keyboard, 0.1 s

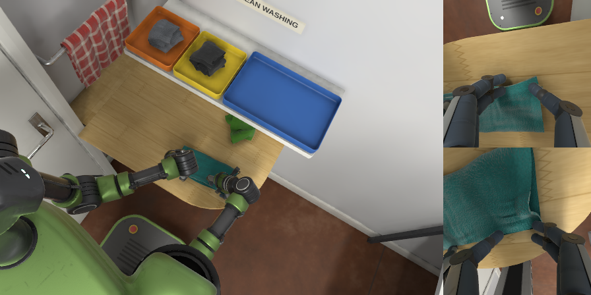R 126 1257 309, -11 99 7, 79 13 -60, 46, tips 0 -31 145, 12 33 147, -12 31 146. L -38 1260 375, 9 99 -5, -74 10 67, 37, tips 0 27 145, 12 -26 146, -12 -26 146. Base. Camera 1284, 11 93 36, 99 -11 0

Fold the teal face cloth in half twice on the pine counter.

R> r1 z2 thumb 0 -4 0 index 0 3 0 middle 0 3 0 L> r1 z3
